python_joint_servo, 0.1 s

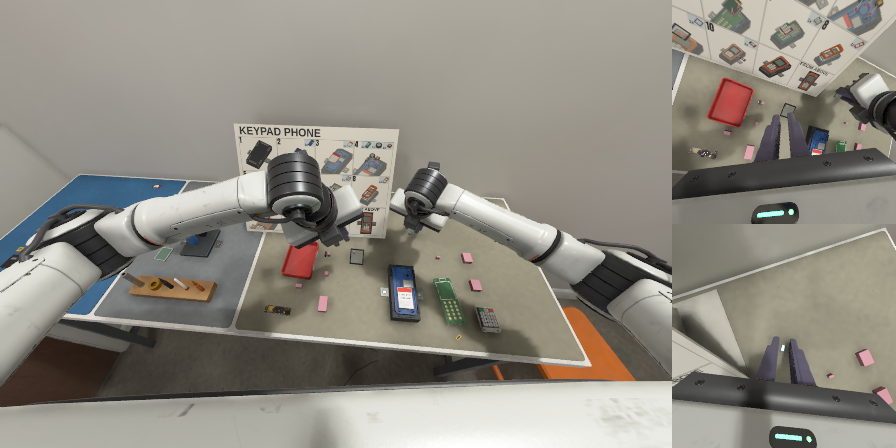R joints 50 36 -63 96 -146 92 87, 542 -245 30, 34 -24 -91, -59 -80 -1, 18. L joints 65 20 -73 115 -128 92 106, 431 -21 141, 33 -23 -91, 28 -90 33, 14. Torso joints 379. Base. Head -2 52. Camera 145 -2 558, 62 -2 -79, -3 -100 0
right.servo_j([0.865, 0.624, -1.108, 1.679, -2.552, 1.605, 1.521])
right.gripper.move(0.018)
left.servo_j([1.127, 0.346, -1.275, 2.013, -2.237, 1.604, 1.845])
left.gripper.move(0.014)
torso.move(0.379)
base.move(0.000, 0.000, 0.000)
head.move(-0.033, 0.907)

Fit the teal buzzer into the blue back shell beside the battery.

right.servo_j([0.852, 0.620, -1.116, 1.663, -2.566, 1.581, 1.523])
head.move(-0.031, 0.907)
